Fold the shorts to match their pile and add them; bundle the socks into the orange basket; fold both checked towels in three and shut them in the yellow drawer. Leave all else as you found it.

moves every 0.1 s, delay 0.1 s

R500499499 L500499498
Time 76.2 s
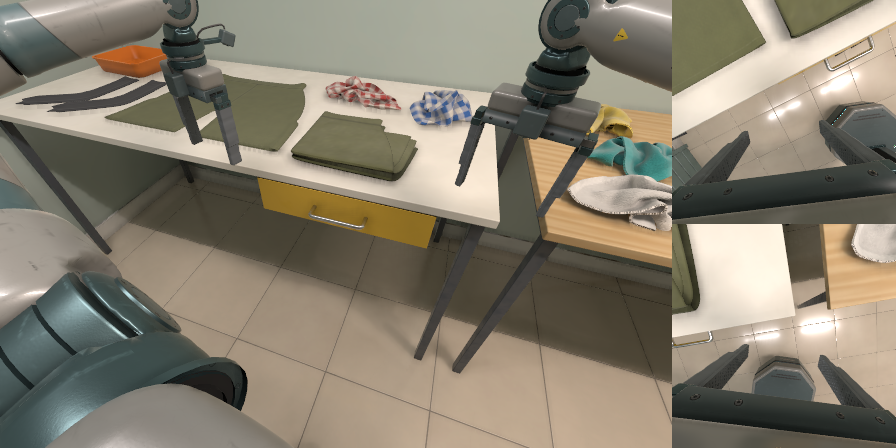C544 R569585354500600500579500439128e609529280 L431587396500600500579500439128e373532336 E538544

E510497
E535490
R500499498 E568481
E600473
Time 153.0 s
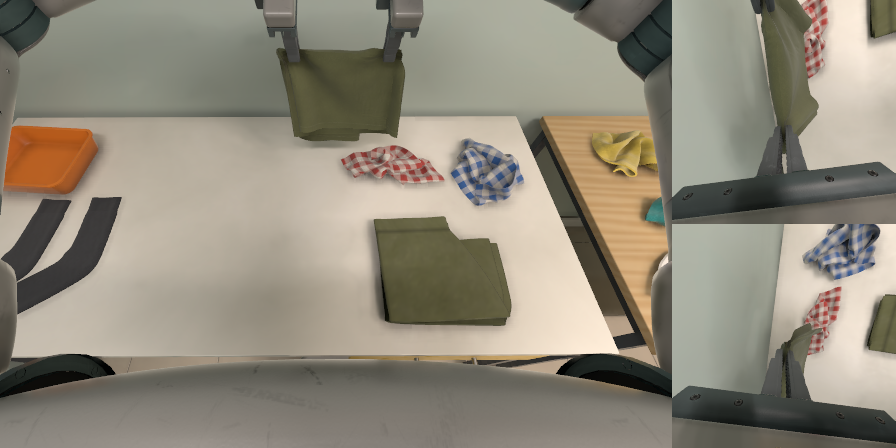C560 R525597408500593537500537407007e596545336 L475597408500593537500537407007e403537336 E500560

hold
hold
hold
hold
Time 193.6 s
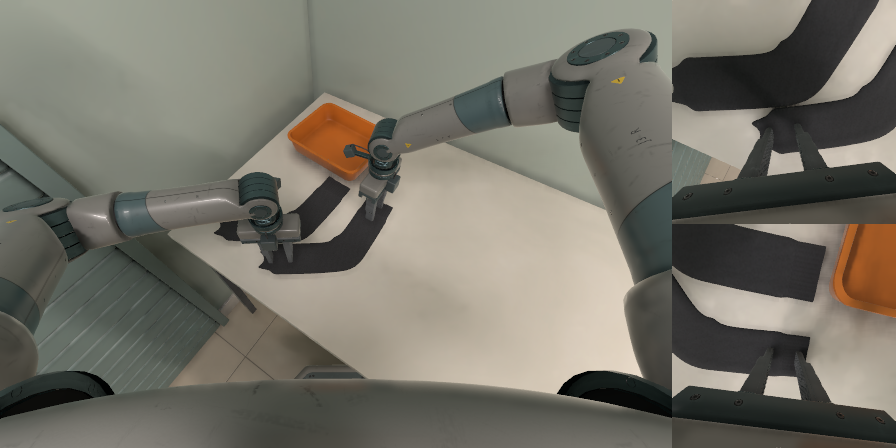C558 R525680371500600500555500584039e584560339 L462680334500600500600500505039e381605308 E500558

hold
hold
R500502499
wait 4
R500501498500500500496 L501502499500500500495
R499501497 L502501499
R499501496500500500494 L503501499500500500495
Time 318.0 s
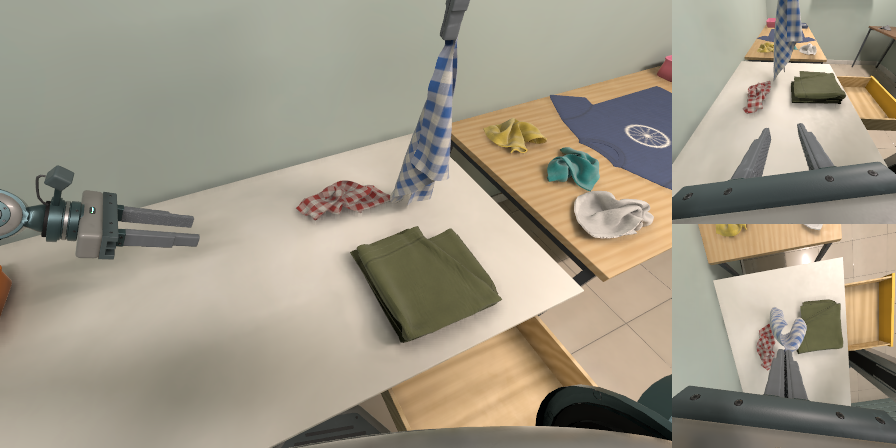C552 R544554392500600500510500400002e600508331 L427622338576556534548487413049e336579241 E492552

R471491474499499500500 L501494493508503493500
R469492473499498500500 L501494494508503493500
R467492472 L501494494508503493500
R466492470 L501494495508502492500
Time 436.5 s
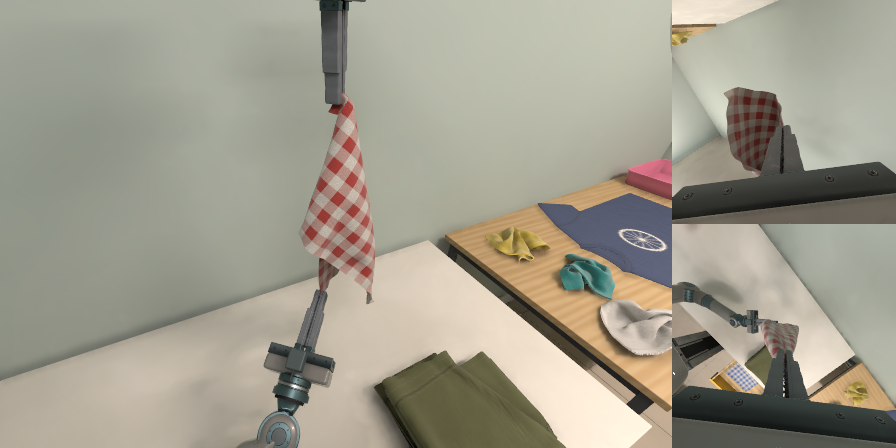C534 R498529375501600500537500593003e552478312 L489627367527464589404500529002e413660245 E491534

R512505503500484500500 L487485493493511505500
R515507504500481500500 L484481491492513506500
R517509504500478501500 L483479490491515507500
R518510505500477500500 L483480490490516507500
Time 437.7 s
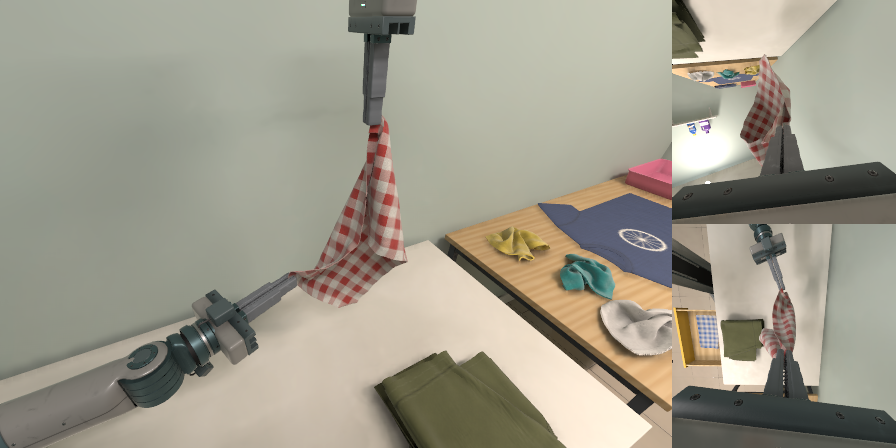C534 R514539381500600500463500593003e571485317 L475608360572503570430498572002e353601271 E491534

R514509502501484503500 L496484496493509508500
R514509503501485504500 L496485497493507509500
R513509503501485505500 L496485498494506509500
R514509503500485505500 L496484497494506510500
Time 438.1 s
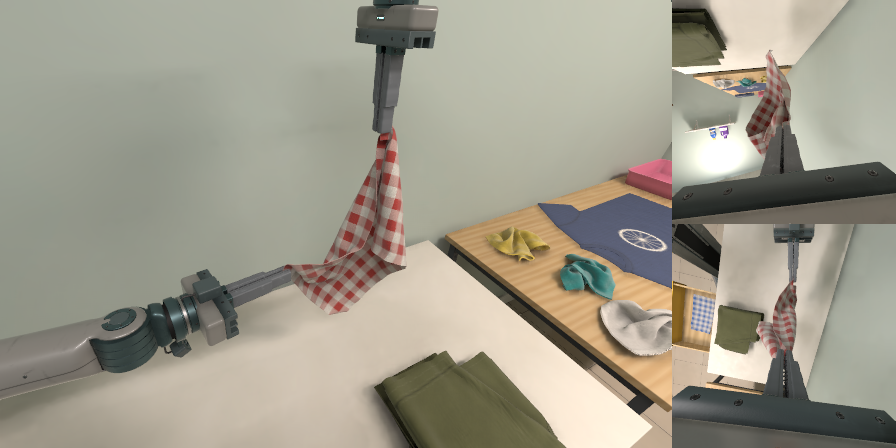C534 R518543382496600500446498584003e579488319 L474603358578515561438499579002e348575277 E491534

R515510503500485505500 L496484497494506510500
R515511504500484505500 L496483498494506511500
R517512504500483506500 L496482498494506512500
R518513505500481507500 L496480497494506513500
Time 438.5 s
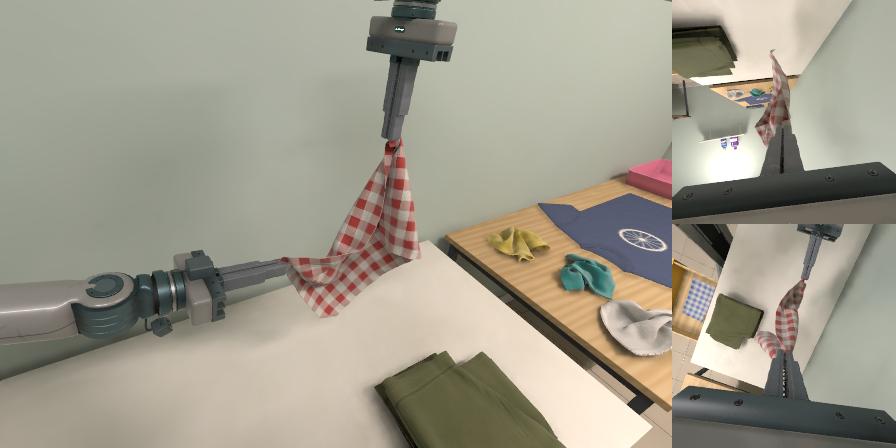C534 R523547384490600499431494572003e586493320 L472598358579528554444498583002e350548281 E491534

R520515505501480507500 L495478497493507514500
R520517505501479507500 L495476497492508514500
R519517504501478508500 L495475497492508515500
R517518503500478508500 L495475496492508515500
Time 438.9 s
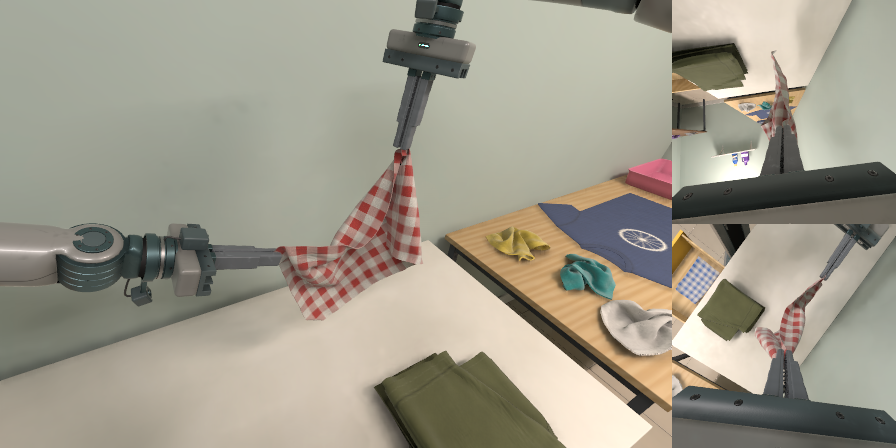C534 R529552386483598496416487553003e595501322 L470591357578544544452497588002e357521281 E491534

R515519502500478508500e514523508 L495476496492508515500e529445497
R512519502500478507500 L496476496492508515500e527457498
R508520500501478507500 L496477496492508515500e524467501
R505519499501478508500 L496477496492507515500e524472503
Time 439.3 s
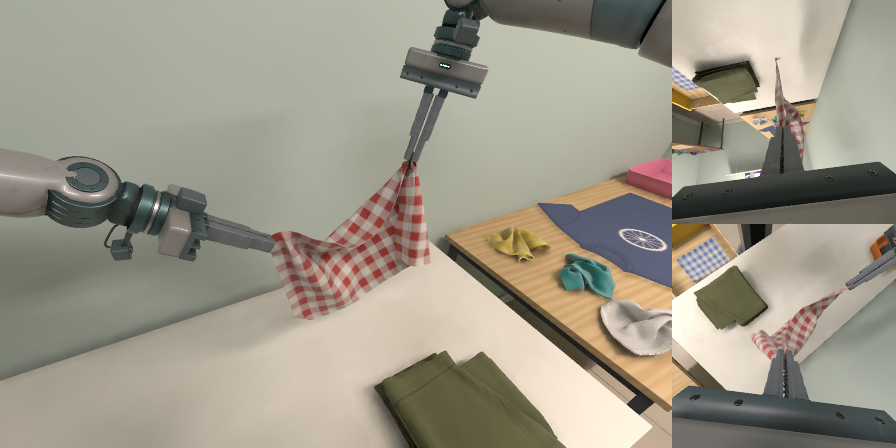C534 R534559387475596490407479530003e600508325 L468583356572562532461498592002e366503279 E491534

R501521498503479510500 L497477497492504515500e526472503
R499522498504480512500 L498477497492501515500e530470502
R497523497506481513500 L500475497493499516500e533469501
R497524497506482514500 L501473496493498517500e534471502
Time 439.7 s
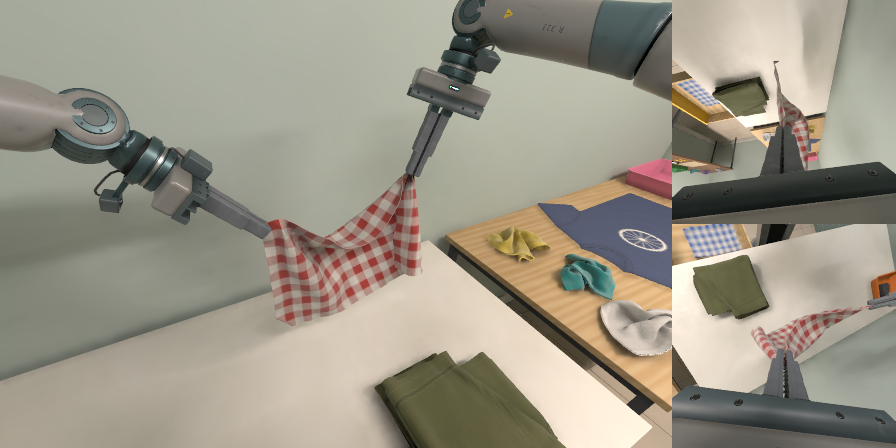C534 R535566387468594486405469508003e604514326 L467576356563574523465500594002e373495279 E491534

R496524496506482514500 L502472496494498517500e534475504
R495525495506482514500 L502472497493498517500e533480507
R494526495506482514500 L502473498493499516500e533484510
R494527495506482514500 L503474498493499516500e533488512
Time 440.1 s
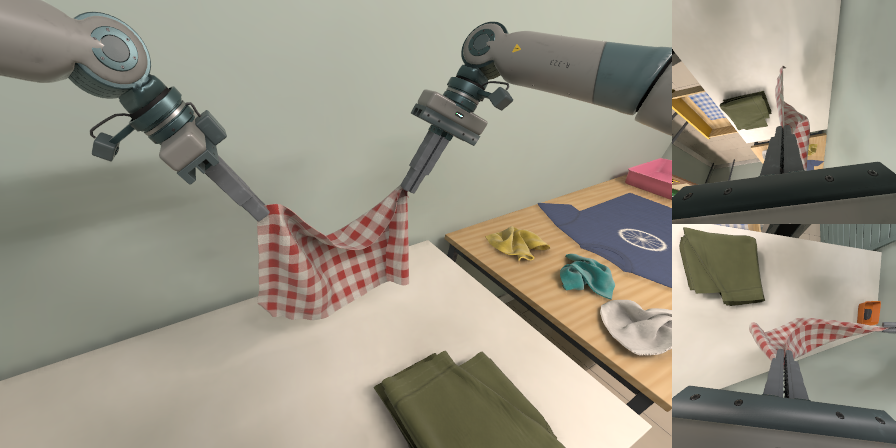C534 R533576386455588484414453481003e612527327 L468566355543589517463501593002e387484280 E491534

R494527495506482514500 L503474497494498516500e533490513
R494527494506482514500 L503476496494498517500e535492514
R494526492506482514500 L502478496493498517500
R494525492506482514500 L501481496493498516500
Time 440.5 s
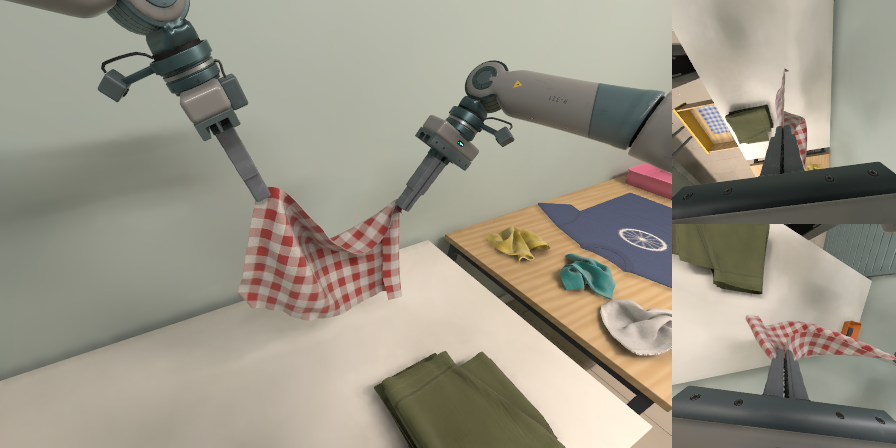C534 R532584385446582480427443463003e615535327 L469558354527596511461501592002e395480282 E491534

R494523493506482514500 L500485496493498516500
R494522493507482514505 L498489496494499515500e538496514
R494520493507483515500 L497494497495499513500e529500513
R493518493508485516513 L497497497497499509500
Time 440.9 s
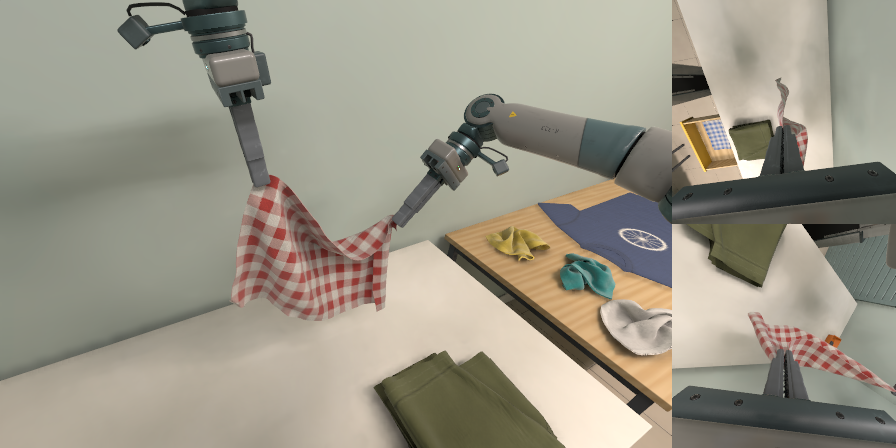C534 R530594383437573472451435442007e616547328 L469552354506600502459500591002e411477286 E491534

R492517494508486517500
R492515493509488517511 L498499498
R492515493509488518500
R492513493509488518507
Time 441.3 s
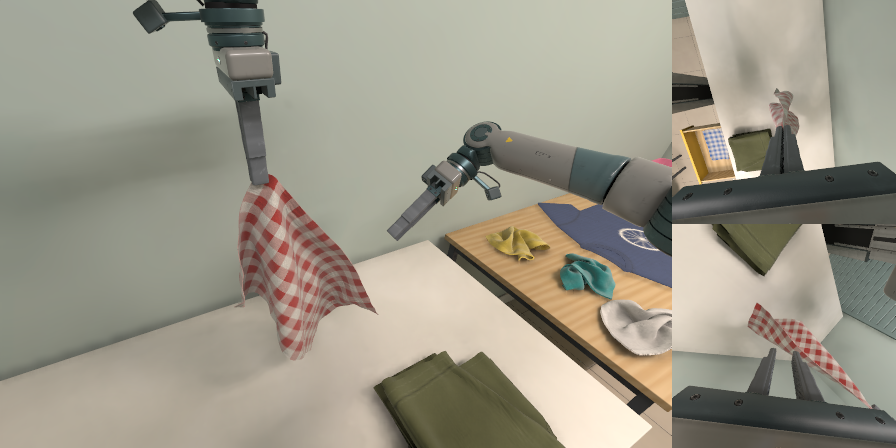C534 R528600381430563468472434431029e617555328 L469552353500600500458500591002e414477287 E491534

R492513493509489518500
R492511493510490519500
R492510494511492519500
R493509494512493519500
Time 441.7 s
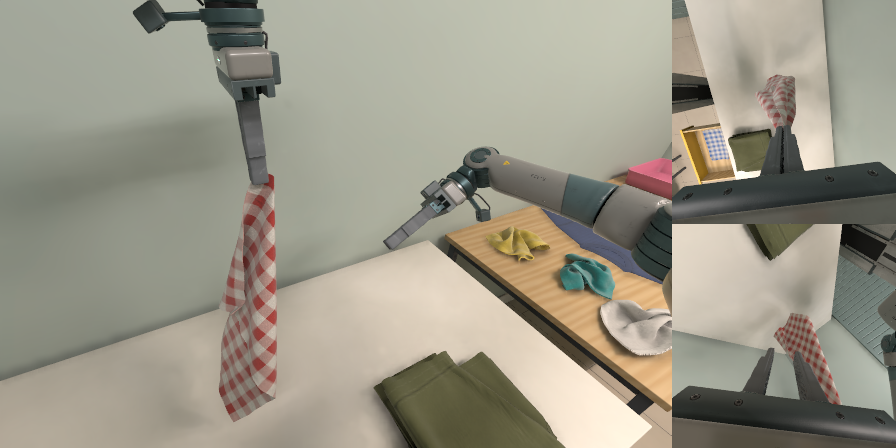C534 R525604379422551464496438421036e618565328 L469552353500600500458500591002e414477287 E491534

R493509495512495519500
R493509495512495520500
R493508495512495520500
R493508494512495520500
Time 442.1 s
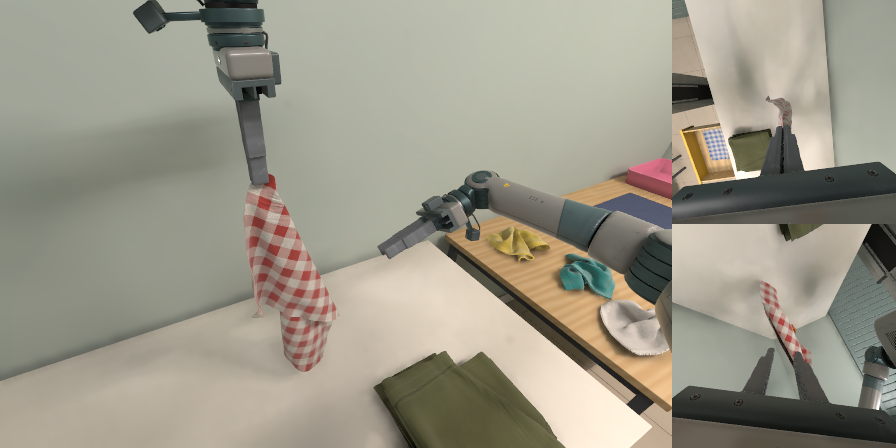C534 R523608378414537464515452414036e619575326 L469552353500600501458500591002e414477287 E491534

R493507494512495520500e492526499
R493506494512495520500
R494505494513495519500
R494505493512495519500
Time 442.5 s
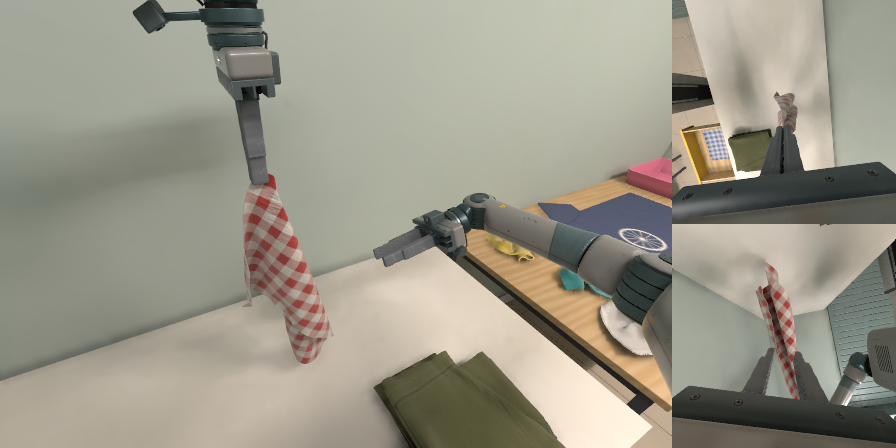C534 R521611376409519462532473409036e616586324 L468552353500600500458500591002e414477287 E491534

R495504494511495518500
R496503494510496517500 L499499498
R497502495509497513500
R497501496506498510500
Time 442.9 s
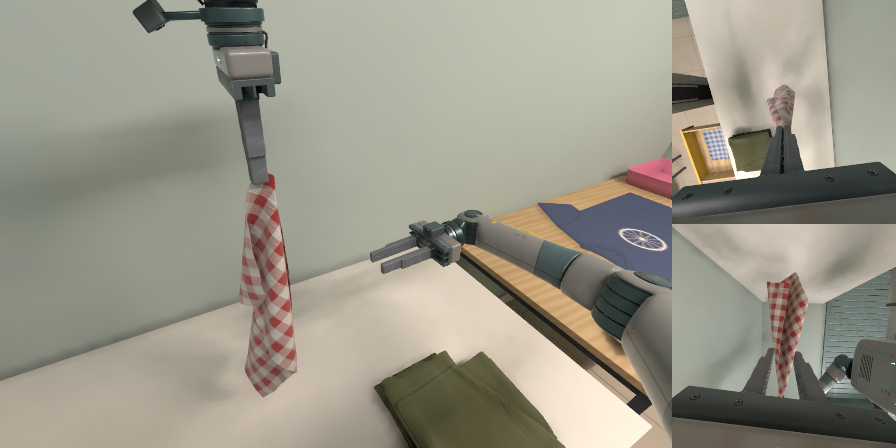C534 R520613375409504459541493409036e612594324 L469552353500600501458500591002e414477287 E491534

hold
R499499498501499502500
hold
hold
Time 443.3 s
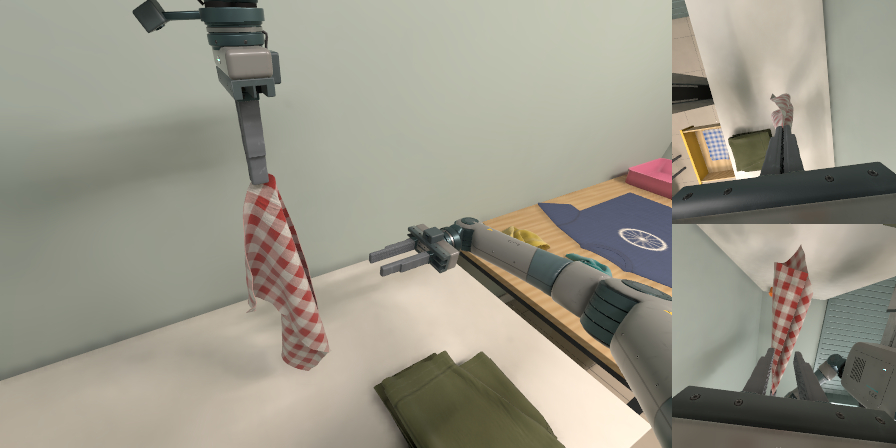C534 R519613374409500458542499409036e611596324 L469552353500600501458500591002e414477287 E491534

hold
hold
hold
R497499498 L498499498
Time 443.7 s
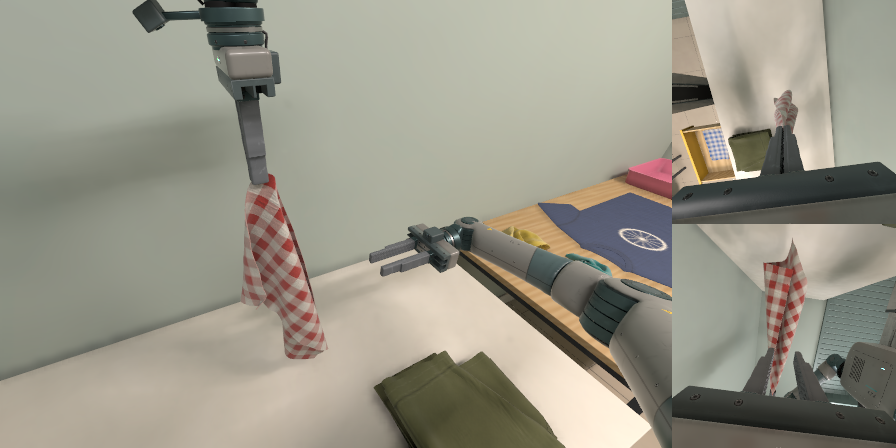C534 R519613374410500457543499410036e611596325 L469552353500600501458500591002e414477287 E491534

R496498498
L497499498
hold
hold
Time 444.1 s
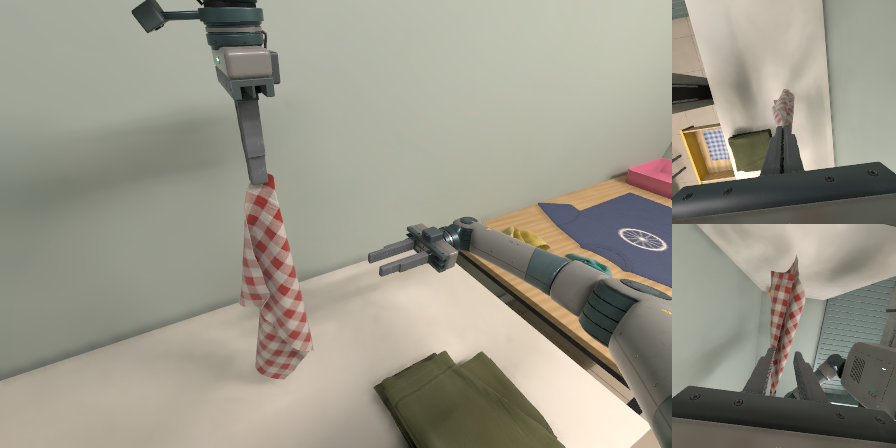C534 R519613374410500457543499410036e611596325 L468552353500600500458500591002e413477287 E491534

hold
hold
hold
hold
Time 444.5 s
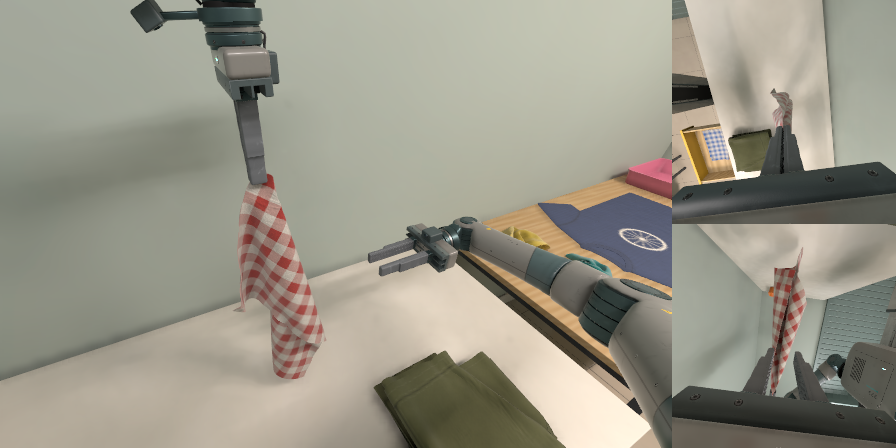C534 R519613374410500457543499410036e611596325 L468552353500600500458500591002e413477287 E491534

hold
hold
hold
hold
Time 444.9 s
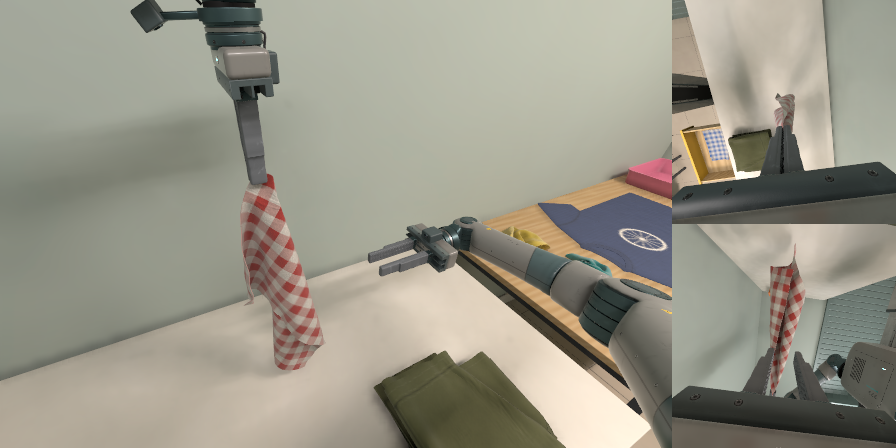C534 R519613374410500457543499410036e611596325 L468552353500600500458500591002e413477287 E491534

hold
hold
hold
hold
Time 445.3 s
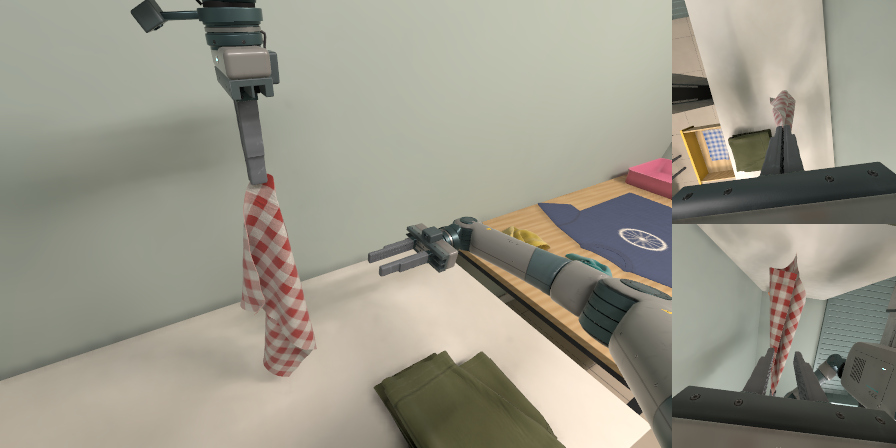C534 R519613374410500457543499410036e611596325 L468552353500600500458500591002e413477287 E491534

hold
hold
hold
hold
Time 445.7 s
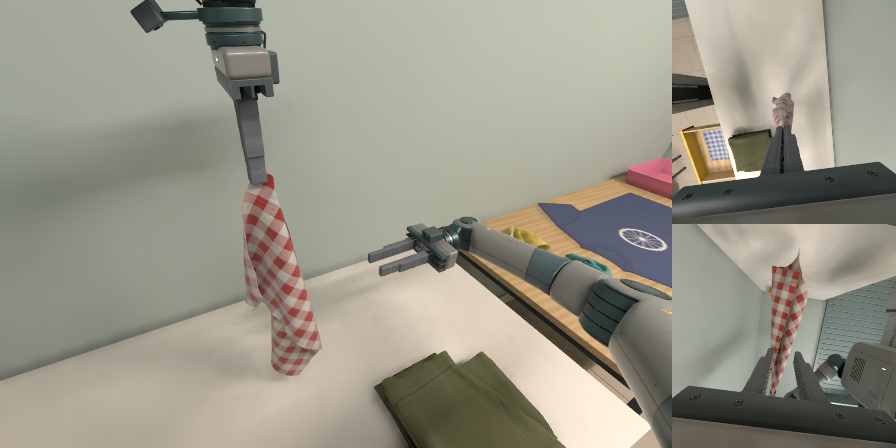C534 R519613374410500457543499410036e611596325 L468552353500600500458500591002e413477287 E491534

hold
hold
hold
hold
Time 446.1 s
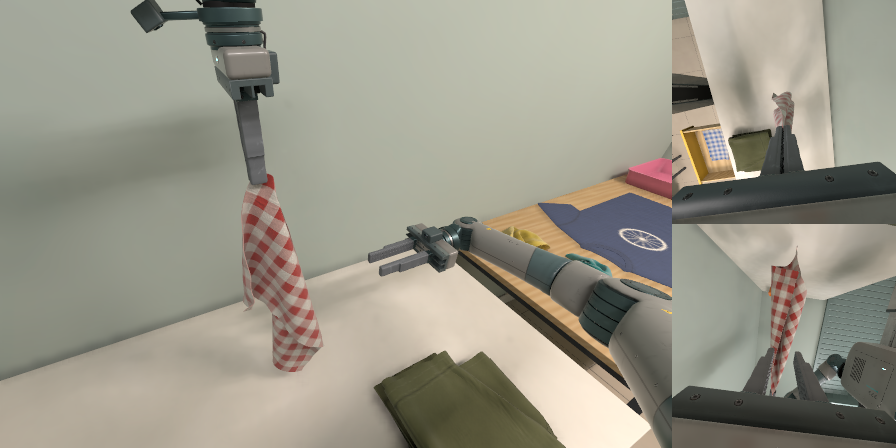C534 R519613374410500457543499410036e611596325 L468552353500600500458500591002e413477287 E491534

hold
hold
hold
hold
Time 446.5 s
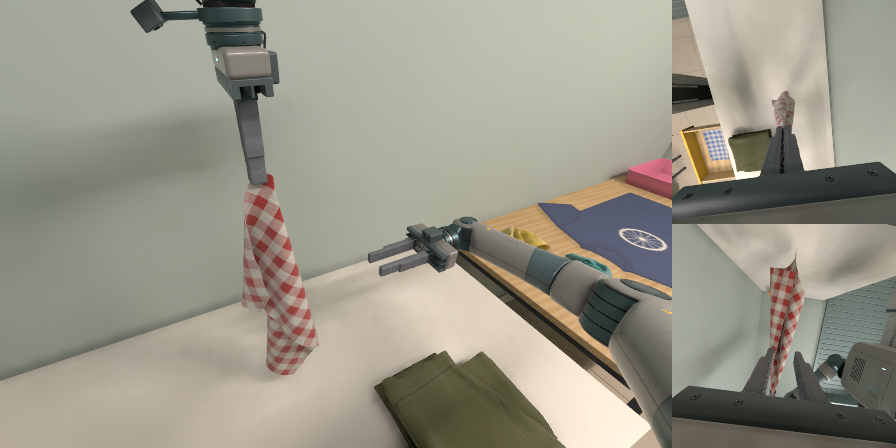C534 R519613374410500457543499410036e611596325 L468552353500600500458500591002e413477287 E491534

hold
hold
hold
hold
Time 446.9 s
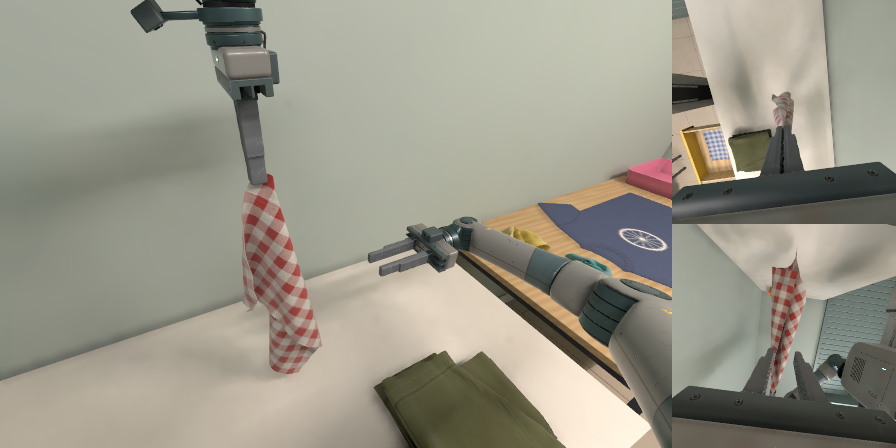C534 R519613374410500457543499410036e611596325 L468552353500600500458500591002e413477287 E491534

hold
hold
hold
hold
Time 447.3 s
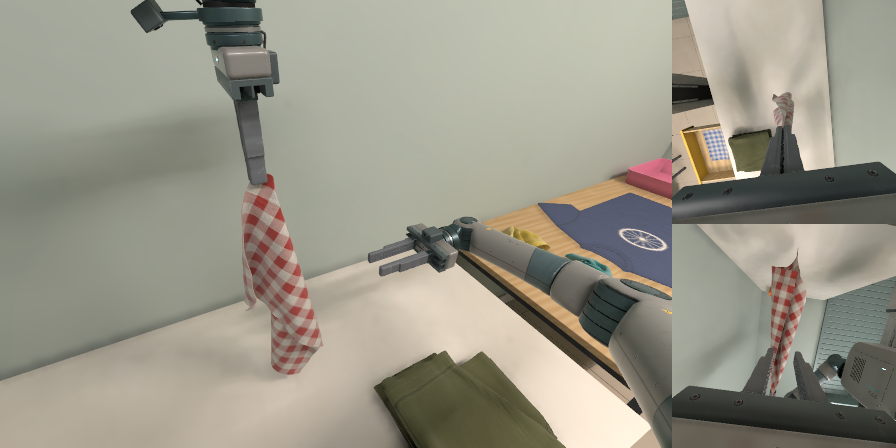C534 R519613374410500457543499410036e611596325 L468552353500600500458500591002e413477287 E491534

hold
hold
hold
hold
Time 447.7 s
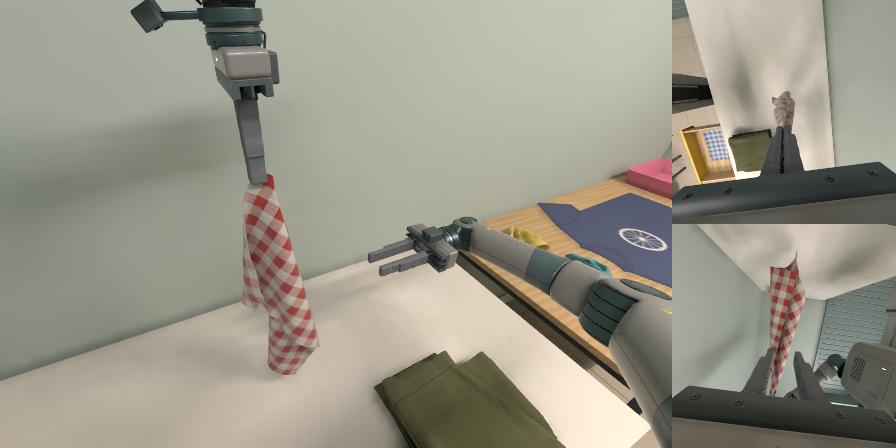C534 R519613374410500457543499410036e611596325 L468552353500600500458500591002e413477287 E491534

hold
hold
hold
hold
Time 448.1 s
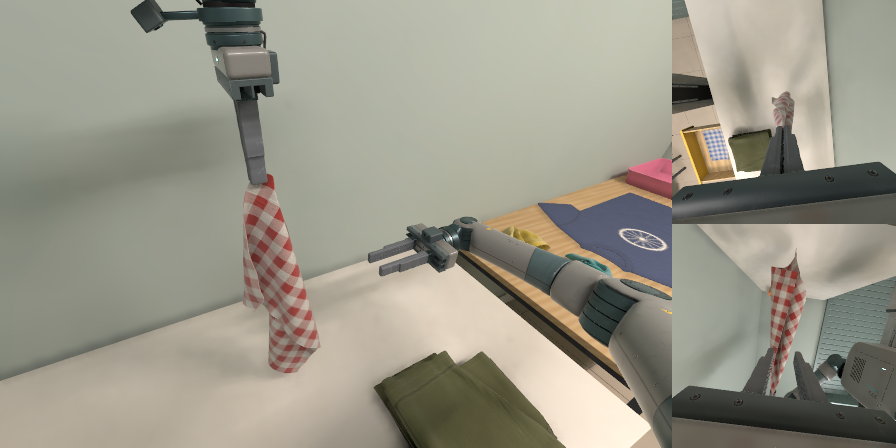C534 R519613374410500457543499410036e611596325 L468552353500600500458500591002e413477287 E491534

hold
hold
hold
hold
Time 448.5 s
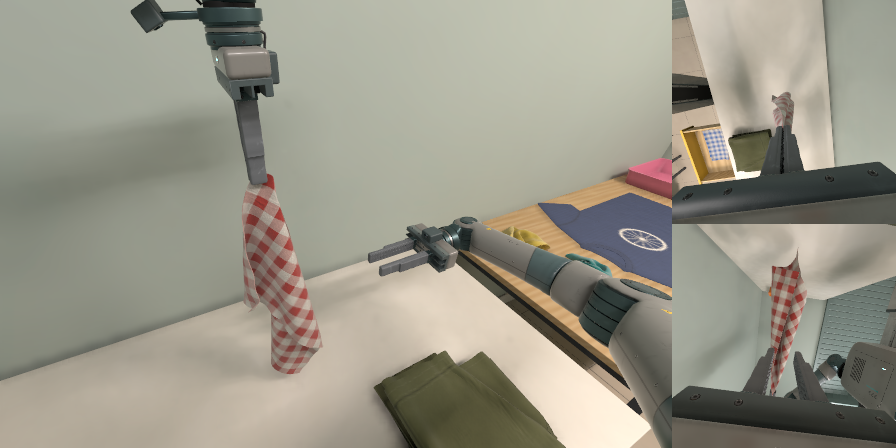C534 R519613374410500457543499410036e611596325 L468552353500600500458500591002e413477287 E491534

hold
hold
hold
hold
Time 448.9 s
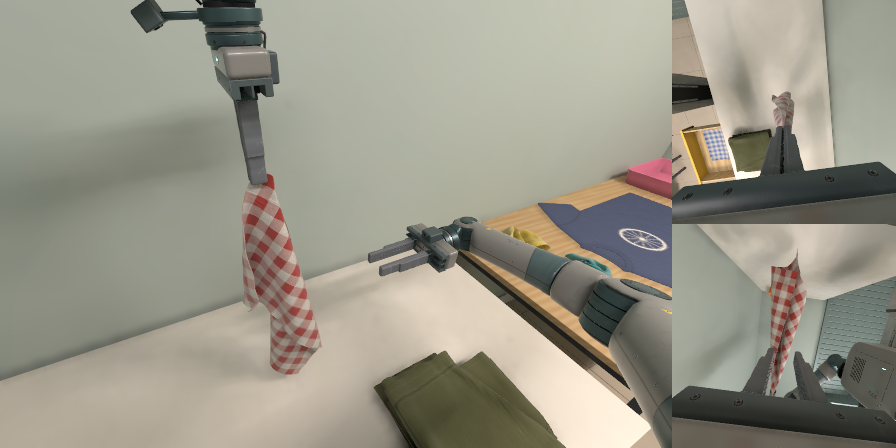C534 R519613374410500457543499410036e611596325 L468552353500600500458500591002e413477287 E491534

hold
hold
hold
hold
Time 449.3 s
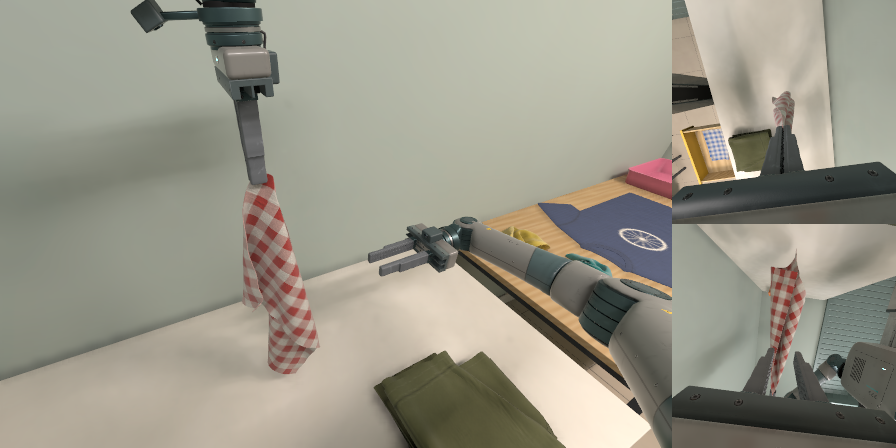C534 R519613374410500457543499410036e611596325 L468552353500600500458500591002e413477287 E491534

L499499498499501500500
L499499498499504500500
L499500499500507500500
L499499499500512500500
L499499498500516500500
